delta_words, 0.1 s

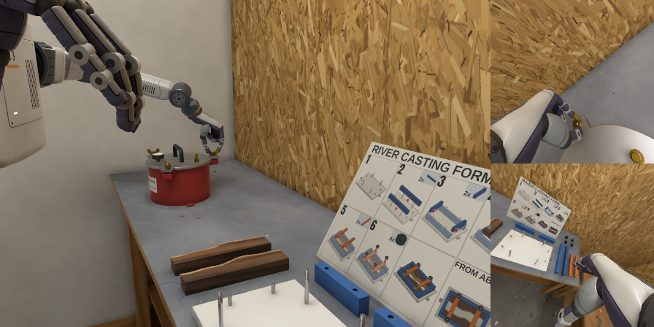R -155 39 326, 0 100 0, 99 0 12, 96, tips 15 -12 123, 21 106 124, 4 106 125, -13 107 122, -28 104 102. L -122 294 1402, -1 100 0, -92 -1 -39, 12, tips 17 -28 125, 15 -67 125, 7 -43 74, -10 -40 66, -22 -39 60. Camera 450, 0 24 97, 100 2 0

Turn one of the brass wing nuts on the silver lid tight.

R right 0 L right 1 away 1 cw 18 close 1t497500499i500502500m500500500r500500500l500500500
